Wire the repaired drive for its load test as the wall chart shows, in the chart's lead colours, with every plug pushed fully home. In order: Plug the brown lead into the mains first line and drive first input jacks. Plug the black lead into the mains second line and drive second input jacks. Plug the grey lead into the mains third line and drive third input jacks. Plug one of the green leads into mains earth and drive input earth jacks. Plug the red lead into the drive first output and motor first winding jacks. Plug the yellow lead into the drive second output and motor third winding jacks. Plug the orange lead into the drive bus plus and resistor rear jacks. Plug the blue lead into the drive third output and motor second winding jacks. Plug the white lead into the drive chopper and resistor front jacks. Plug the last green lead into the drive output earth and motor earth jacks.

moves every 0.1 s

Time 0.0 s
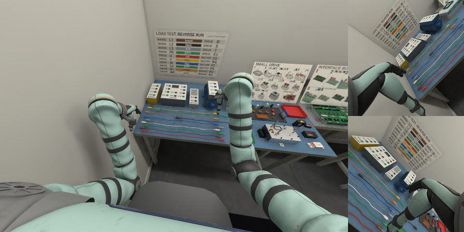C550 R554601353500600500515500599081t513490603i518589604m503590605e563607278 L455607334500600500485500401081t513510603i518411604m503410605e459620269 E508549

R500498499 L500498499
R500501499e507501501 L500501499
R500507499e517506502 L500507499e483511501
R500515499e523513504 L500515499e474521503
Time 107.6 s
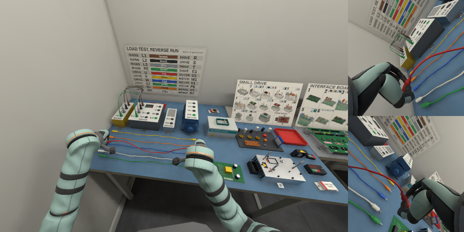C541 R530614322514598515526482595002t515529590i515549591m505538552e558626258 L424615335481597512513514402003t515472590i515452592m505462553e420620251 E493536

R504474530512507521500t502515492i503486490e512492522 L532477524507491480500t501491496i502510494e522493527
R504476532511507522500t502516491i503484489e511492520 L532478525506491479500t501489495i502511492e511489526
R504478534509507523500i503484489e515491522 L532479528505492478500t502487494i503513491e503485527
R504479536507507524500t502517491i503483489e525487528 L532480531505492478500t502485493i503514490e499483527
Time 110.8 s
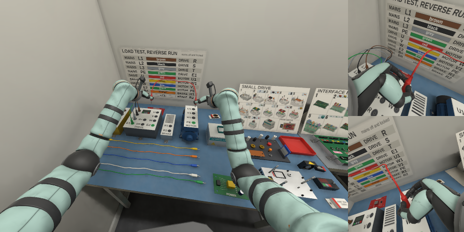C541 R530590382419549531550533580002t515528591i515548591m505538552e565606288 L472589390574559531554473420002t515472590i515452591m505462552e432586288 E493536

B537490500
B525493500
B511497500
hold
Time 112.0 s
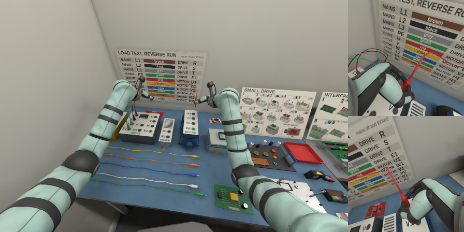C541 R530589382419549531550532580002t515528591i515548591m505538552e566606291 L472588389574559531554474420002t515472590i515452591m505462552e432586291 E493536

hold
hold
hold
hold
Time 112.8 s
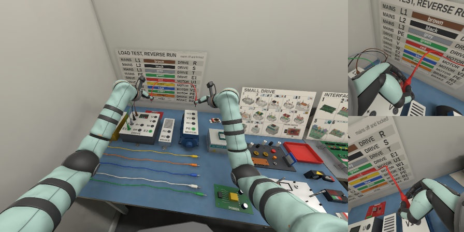C541 R530589382419549531550533580002t515528591i515548591m505538552e566606291 L472588389574559531554474420002t515472590i515452591m505462552e432586291 E493536

R499501500504501500500 L499510501505500500500
R499504502508501499500 L498524504511500500500
R501508506512500499500 L500535507514500498500
R502512509517500500500 L502542509516500495500t501492497i502509495m500500501
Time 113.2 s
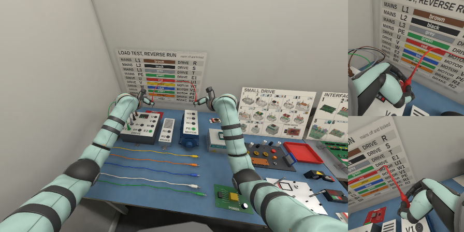C541 R530591384419546536551523583002t515528591i515548591m505538552e567609288 L472598392575554538554484417002t515472590i515452591m505462552e432593287 E493536

R503519508519500500500t501509496 L503541507517499494500t501490496i502510494e498517488
R502523504519500499500t501511495i503489493 L503535503517499495500t502488494i503512492e497512490
R501521501516500499500t501513494i503487492 L501526500515500496500t502486494i503513491
R500516499512500499500t501515492i503486490 L500518498511500497500t502485492i504515489
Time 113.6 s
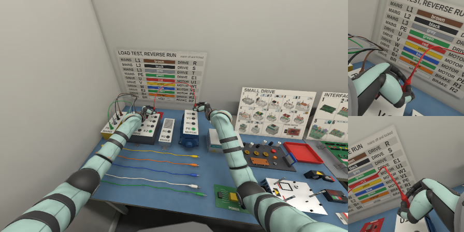C541 R531601387420536548551498586002t515529590i515548591m505538552e569615279 L473615395578537550554502416002t515471590i515452591m505462553e431599282 E493536

R500508499t501510495i503489493 L499510498506500499500t501486493i503514490
R500501499502500500500t501507497i502492495 Lt501491496i502511493m500500499
L500498499t501494498i502508495
hold
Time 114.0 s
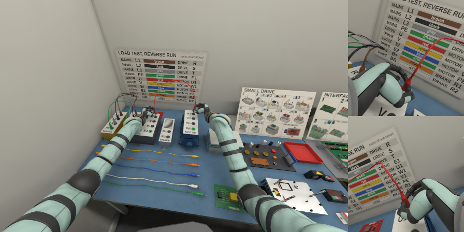C541 R531603387420534549551494586002t515528590i516548591m505538552e570617277 L473617395578535552554504416002t515471590i518452591m505462552e431600281 E493536

hold
hold
hold
R499497499
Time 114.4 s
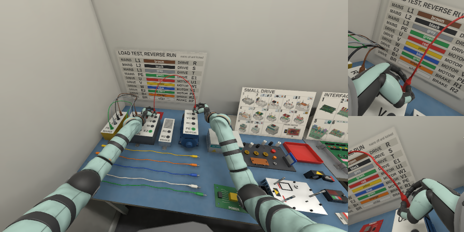C541 R531603387420534549551494586002t515528590i517548591m505538552e570617277 L473617395578535552554504416002t515472590i517452591m505462552e432600282 E493536

L501497498
hold
hold
hold
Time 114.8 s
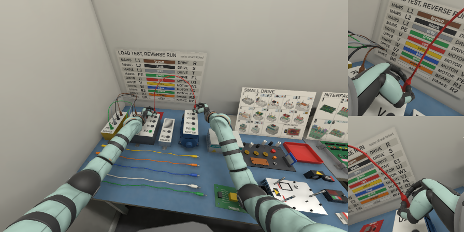C541 R531603387420534549551494586002t515528590i517548591m505538552e570617278 L473616395578535552554504416002t515472590i517452591m505462552e432600281 E493536

hold
hold
hold
hold
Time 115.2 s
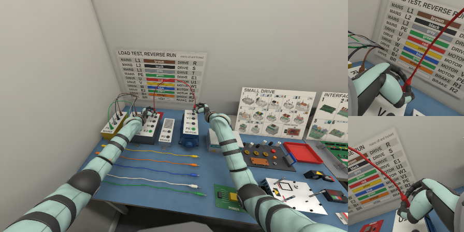C541 R531603387420534549551494586002t515528590i517548591m505538552e570617278 L473616395578535552554504416002t515472590i517452591m505462552e432600281 E493536

hold
hold
hold
hold
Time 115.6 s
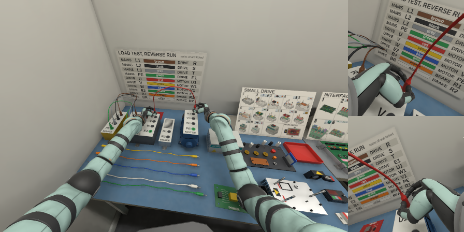C541 R531603387420534549551494586002t515528590i517548591m505538552e570617278 L473616395578535552554504416002t515472590i517452591m505462552e432600281 E493536

hold
hold
hold
hold
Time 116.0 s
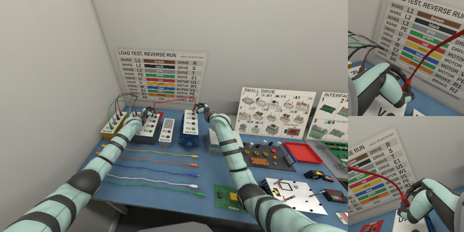C541 R531603387420534549551494586002t515528590i517548591m505538552e570617278 L473616395578535552554504416002t515472590i517452591m505462552e432600281 E493536

hold
hold
Lt502493497m500500501
hold
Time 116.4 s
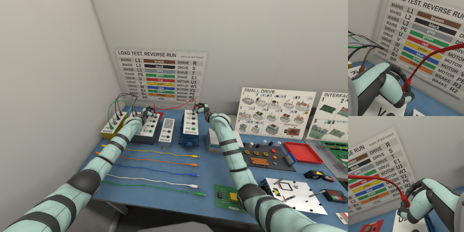C541 R531603387420534549551494586002t515528590i517548591m505538552e570617278 L473616395578535552554504416002t515472590i517452591m505462552e432600281 E493536

R500501499498500500500 L500501499499500499500
R499503499496500500500 L499504499497500499500
R499506500495500501500 L499507499495500499500
R499507500495500501500 L500509499495500499500
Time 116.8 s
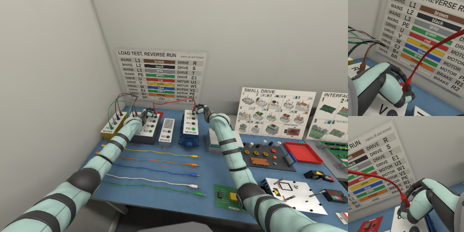C541 R531606387420536547551500586002t515528590i517548591m505538552e569616278 L473620395579536550554499416002t516472590i517452591m505462553e432599282 E493536

R500506499496500500500 L500508499
R500505498 L500505498498500500500
R500504498 L500503498
R500503499 L500502498
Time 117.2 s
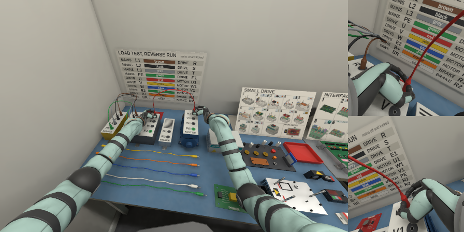C541 R531608387420538546551502586002t515528590i517548591m505538552e569616278 L473622395579537549554496416003t516472590i517452591m505462553e432598283 E493536

R500502499 L500501498
R500502499t502510496i501490494 L500500499
Rt501512495i501488493 L500500499i500508496
Rt501514493i501487491
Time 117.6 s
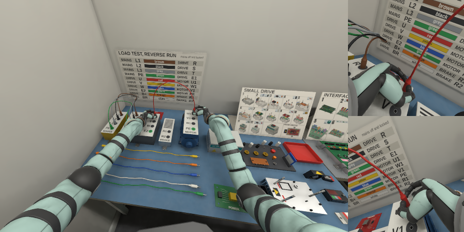C541 R531609387420538546551502586002t517529590i518548591m505538552e569616278 L473623396579537549554497416003t516472590i516452591m505462553e432598284 E493536

Rt501515492i501485490
Rt502517491i502484489 Lt502491496i502509494
Rt502517491i503483488 Lt502489495i502511493
Lt502487494i502513492
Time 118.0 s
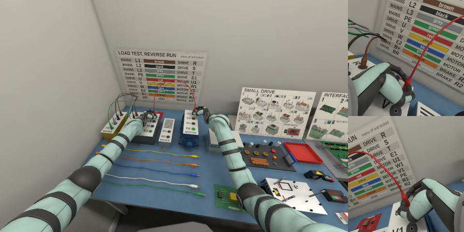C541 R531608387420538546551502586001t516529589i516548591m505538552e569616278 L473624395579537549554496416002t517472590i519452591m505462553e432598283 E493536

Lt502488495i501512493
Lt501493497i498508495m500500499
Li499508495
Lt502491496i502509494
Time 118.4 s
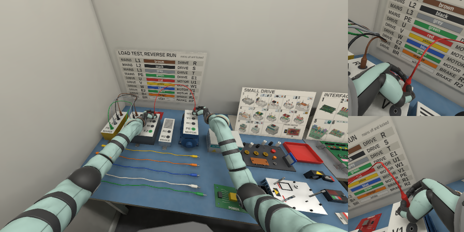C541 R531608387420538546551502586001t516529589i516548591m505538552e569616278 L473623395579537549554497416002t516472590i516452592m505462552e432598283 E493536

Lt501493497i500508495
Lt502491496i502509494
Lt502490495i502510493m500500501
Lt502488495i502512493
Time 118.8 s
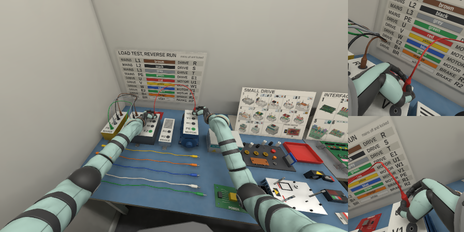C541 R531608387420538546551502586001t516530589i516548591m505538552e569616278 L473623395579537549554497416002t516472590i516452591m505462552e432598283 E493536

Lt501491496i501510494
Lt501493497i500508495
hold
Lt502492497i502509495
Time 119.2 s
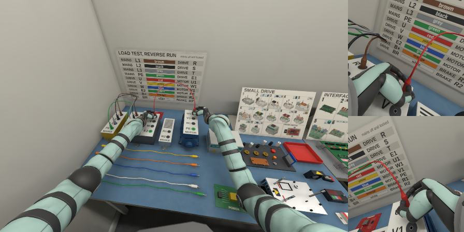C541 R531609387420538546551502586001t518530589i515548591m505538552e569616278 L473623395579537549554497416002t516472590i515451591m505462553e432598284 E493536

Lt502490495i502511493
Lt502488494i503512492
Rt499516492
Rt499517491i505482487 Li499512492
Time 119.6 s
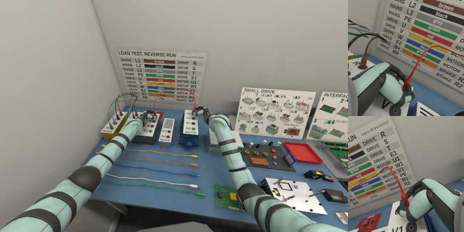C541 R531609387420538546551502586001t518530590i515548591m505538552e569616278 L473623395579537549554497416002t516471590i515451591m505462553e432598283 E493536

R500500499501500497500t499520488i505480484 L500499498
R499501499502501493500 L500500498501500502500t503486493i504515490
R499503498504501490500 L501500498501500503500t503483491i504517488
R500504498505500488500 L501502498500500504500t503481489i504519486
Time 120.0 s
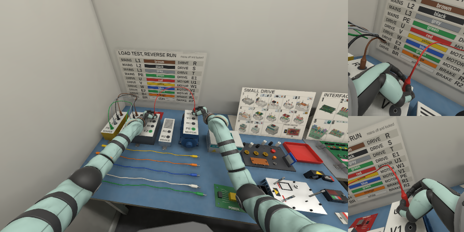C541 R531609387425544549551493586000t519530589i515548591m505538552e569617278 L473624396578539549554499416001t516471589i515451591m505462553e433598284 E493536

R501508499504500490500i505480483 L500504498500500503500t503480487i505520484
R501511500502501494500 L500507499500500502500t503480488
R501514500500501496500t499520487i505480486 L500510500
R500517501 L499512500
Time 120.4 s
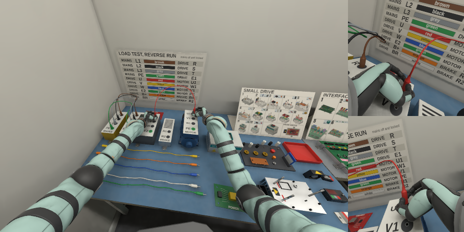C541 R531612388429549550551486585000t523531589i515548591m505538552e569617278 L473626396577540549553501415000t517470589i516451591m505462553e434597285 E493536

R500516501500500500500 L499512500
R500514501 L498512500
R499512500 L498512500
Rt497510494i504485488 Lt499482489i504520486
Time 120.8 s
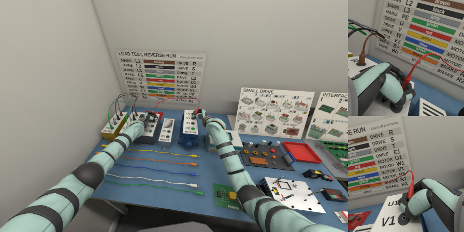C541 R531615389429549551550485585000t523542583i517541588m505538552e568617278 L473628397577540549553502415000t519469588i516452591m505462553e434596287 E493536

R498500500t496507497i503488492m501500502 L497503498t498486493i503516490m500500499
R498494499t495499502i501497498m500499506 L498497497t498490496i502512494
R498492499t492487506i498510502m500499508 L498496498t500496498i501506497m500500499
Rt493481507i498516502m500499509 Lt501500499i500500499m500500501
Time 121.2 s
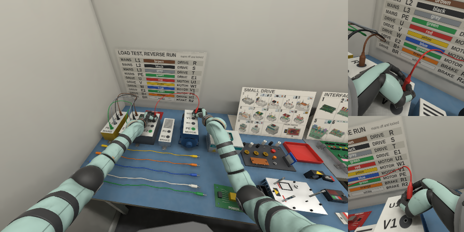C541 R531614387429549550550486585000t523538586i517544591m505537557e568617276 L473627396577542549553501416002t518471589i516451591m505462552e434598284 E493536

Ri496516501m500500507 Lt501500499i500499499m500500501
Rt494487503i498510500m500499505 Lt501500499i500498499
Rt495495500i499503500m500500503 Lt501501499i500498499
R499498499t497499499i500499500m500500501 Lt501502501i500497500
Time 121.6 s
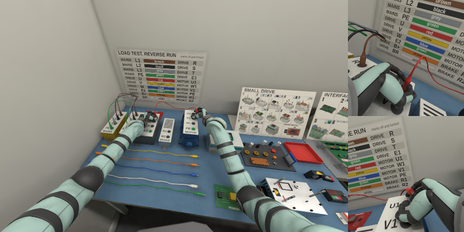C541 R531613387429549550551486585012t515522591i514557591m505536563e568618276 L473627395577541549554501416005t519473588i516449591m505462553e434598284 E493536

Rt499501499m500500499 Lt500502501
Rm500500499 Lt500502501
Lt500501499
Lt498500500i499498500m500501503
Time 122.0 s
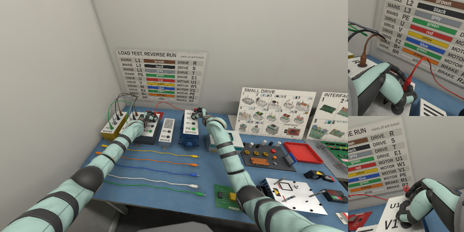C541 R531613387429549550551486585011t515523590i514556592m505536562e568618276 L473627395577541549554501416008t519475589i516447591m505462553e434598284 E493536

Lt497501500m500500505
Lt496501501m500500505
Lm500500505
Lt498501501m500500504
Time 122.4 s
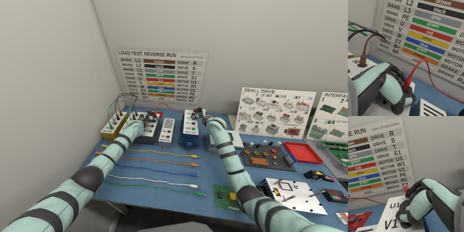C541 R531613387429549550551486585011t515523590i514556592m505536562e568618276 L473627395577541549554501416009t516476590i515445591m505463558e434598284 E493536

Lm500501504
hold
hold
hold
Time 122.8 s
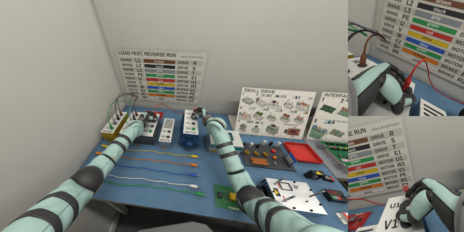C541 R531613387429549550551486585011t515523590i514556592m505536562e568618276 L473627395577541549554501416010t515476590i515445591m505464562e434598284 E493536

R500494499500500503500
R500490499499499507500
R501487498498499510500
R501485498498499511500
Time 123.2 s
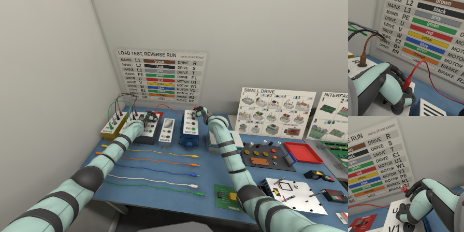C541 R531609387423541549551494586011t515523590i514556592m505536562e569617277 L473627395577541549554501416010t515476590i515445591m505464562e434598283 E493536

R501486499499499510500
R501489499499500508500
R500493499
R499497499500500501500
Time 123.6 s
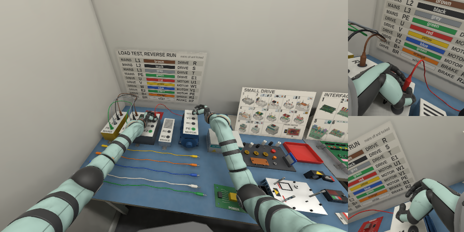C541 R531605387419535548551500586011t515523590i514556592m505536562e569617277 L473627395577541549554501416010t515476590i515445591m505464562e434598284 E493536

hold
hold
hold
hold
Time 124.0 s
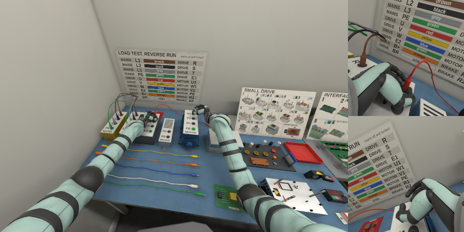C541 R531606387419534548551500586011t515523590i514556592m505536562e569617277 L473627395577541549554501416010t515476590i515445591m505464562e434598284 E493536

hold
R500499499t500504500i500496500
R500500499t500503499i501496499m500500499
Rt500501500i500498500m500501500
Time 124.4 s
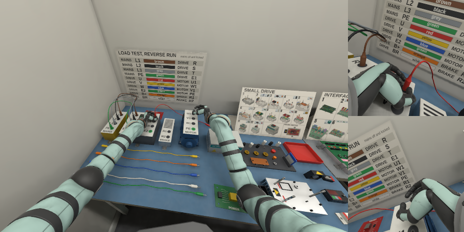C541 R531606387419534548551500586007t515526590i515553591m505536562e569617277 L473627395577541549554501416010t515476590i515445591m505464562e434598284 E493536

R500499499t500503500i501495500m500501500
Rm500500501
Ri500495500
Rt500502500i500495500
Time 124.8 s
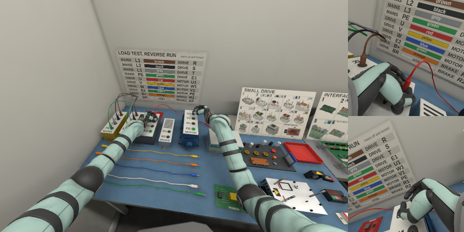C541 R531606387419534548551500586002t515528590i515549592m505537563e569617277 L473627395577541549554501416010t515476590i515445591m505464562e434598284 E493536

Rt500502500i500495500
Rt500503500i501495500
Rt500504500i501496499
Rt500504500
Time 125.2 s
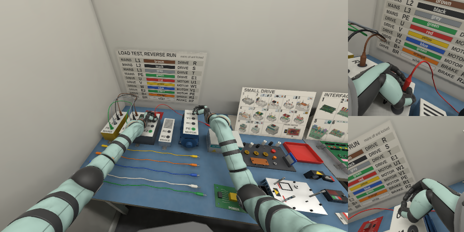C541 R531606387419534548551500586000t515531590i516543592m505536563e569617277 L473627395577541549554501416010t515476590i515445591m505464562e434598284 E493536

Rt500504500
R500499498t500504500i500499500
R500500498t500504500
R500501499t500503498i500496498m500500499
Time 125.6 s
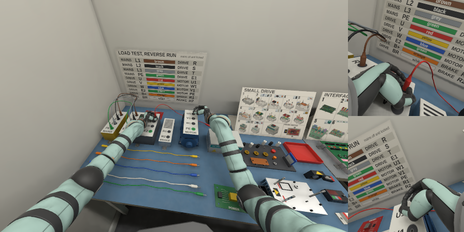C541 R531607387419534548551500586000t515534591i516543592m505536563e569617277 L473627395577541549554501416010t515476590i515445591m505464562e434598284 E493536

R500501499i500497498m500500497
R500501499
R500502500m500500497
R500504500m500500497
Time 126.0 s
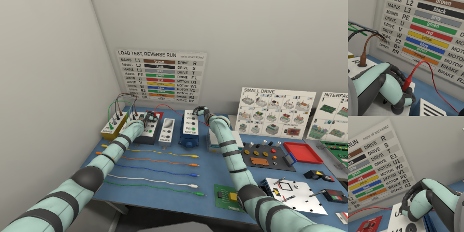C541 R532608387419534548551500586000t514534590i516543591m505537559e570617277 L473627395577541549554501416010t515476590i515445591m505464562e434598284 E493536

R500506500
R500506500
R500505500
R500503499t501502499
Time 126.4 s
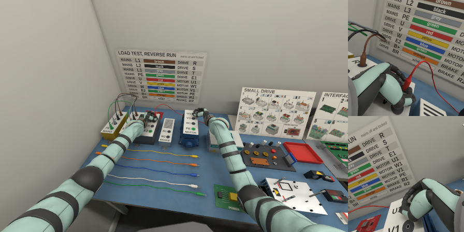C541 R532611388419534548551500586000t514534590i516543591m505537558e570617277 L473627395577541549554501416010t515476590i515445591m505464562e434598284 E493536

hold
hold
Rt500501499
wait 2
R499492498i500500499
R499487497t500500499i500502500m500500502
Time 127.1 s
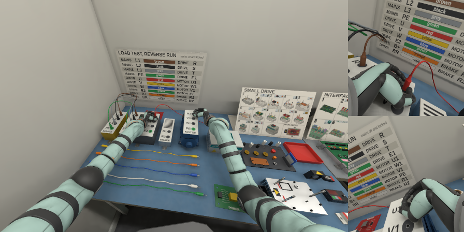C541 R531611387419534548551500586000t515533590i516542591m505537558e570617276 L473627395577541549554501416010t515476590i515445591m505464562e434598283 E493536

R499490497t500493500i499510501m500499503
R500495498t500489501i499513501m500499503
Ri498511501m500500503
hold
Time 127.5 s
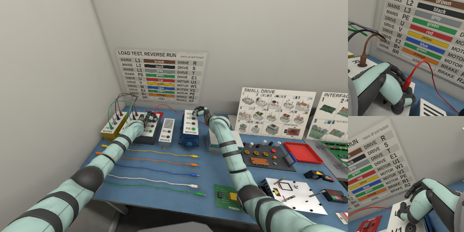C541 R532608387419534548551500586008t514525590i515554592m505536561e570617277 L473627395577541549554501416010t515476590i515445591m505464562e434598284 E493536

Rt500498500
hold
Rt500501500
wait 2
R499496499
R499493499
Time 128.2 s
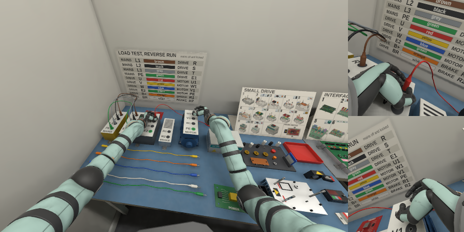C541 R531608387419534548551500586010t514523591i514556592m505536562e569617277 L473627395577541549554501416010t515476590i515445591m505464562e434598284 E493536

R499492498
R499492498
hold
hold
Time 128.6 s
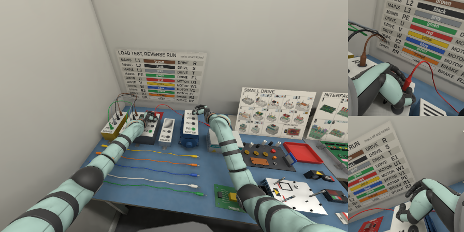C541 R531606387419534548551500586010t514523591i514556592m505536562e569617277 L473627395577541549554501416010t515476590i515445591m505464562e434598284 E493536

R500498499
hold
Rt500502500i500497500
Rt500502499i500497499
R500499499t500507497i501493497m500500498
R500500499t500503500i501496500m500500501
Rt500502501i500496501m500500501
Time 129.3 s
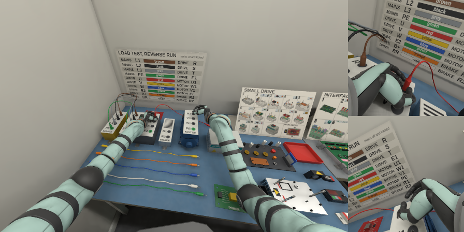C541 R531606387419534548551500586003t515528589i515551590m505536561e569617277 L473627395577541549554501416010t515476590i515445591m505464562e434598284 E493536

Rt500500501i500497501
Rt500501500i500495500
Rt500503500i501495500
Rt500504500i501495500
